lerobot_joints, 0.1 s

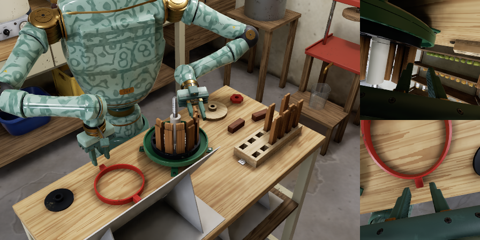R joints 73 41 -79 107 -145 110 8, 455 -181 58, 0 0 -100, 35 -94 0, 38. L joints 63 58 -109 138 -11 -91 -51, 430 186 101, 94 -17 -28, 18 98 1, 28. Torso joints 317. Base. Camera 1391 -282 921, -73 30 -61, 39 92 -1
{"right_j1.pos": 73.1, "right_j2.pos": 41.4, "right_j3.pos": -78.6, "right_j4.pos": 107.0, "right_j5.pos": -144.7, "right_j6.pos": 109.7, "right_j7.pos": 7.8, "right_grip.pos": 34, "left_j1.pos": 62.5, "left_j2.pos": 58.3, "left_j3.pos": -109.4, "left_j4.pos": 137.6, "left_j5.pos": -10.6, "left_j6.pos": -91.0, "left_j7.pos": -50.8, "left_grip.pos": 25, "t1.pos": 316.5, "forward.pos": 0.0, "left.pos": 0.0, "turn_left.pos": 0.0}

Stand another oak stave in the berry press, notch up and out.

{"right_j1.pos": 73.1, "right_j2.pos": 41.5, "right_j3.pos": -78.6, "right_j4.pos": 107.0, "right_j5.pos": -144.7, "right_j6.pos": 109.7, "right_j7.pos": 7.8, "right_grip.pos": 34, "left_j1.pos": 67.8, "left_j2.pos": 67.4, "left_j3.pos": -110.3, "left_j4.pos": 137.9, "left_j5.pos": -10.1, "left_j6.pos": -79.4, "left_j7.pos": -53.0, "left_grip.pos": 28, "t1.pos": 316.5, "forward.pos": -0.2, "left.pos": 0.1, "turn_left.pos": 0.0}
